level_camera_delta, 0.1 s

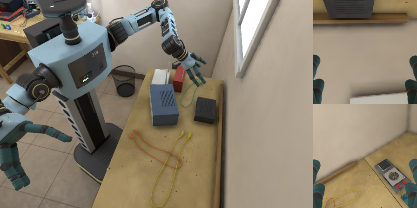R -254 447 201, 75 44 -49, -63 27 -73, 112, tips 19 -66 131, 19 66 131, -19 66 131, -19 -66 131. L 238 668 767, 73 68 -6, 16 -9 98, 112, tips 19 66 131, 19 -66 131, -19 -66 131, -19 66 131. Base. Camera 946, 2 77 64, 100 -2 0

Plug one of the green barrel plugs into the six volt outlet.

R500500500r500500500 L488514535504481514500t500500500i500500500m500500500r500500500 B500500500
